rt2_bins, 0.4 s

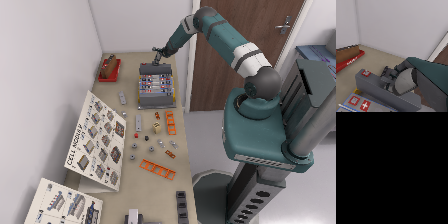R 586 -523 159, 45 9 -89, 19 -98 -1, 8, tips 15 35 124, 22 58 125, 5 59 123. Base. Camera 244 579 936, 16 -65 -74, -97 -22 -1

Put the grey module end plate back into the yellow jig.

0 125 139 123 130 126 128 255 128 128 128 128 128 128 128 128 128 128 128 128
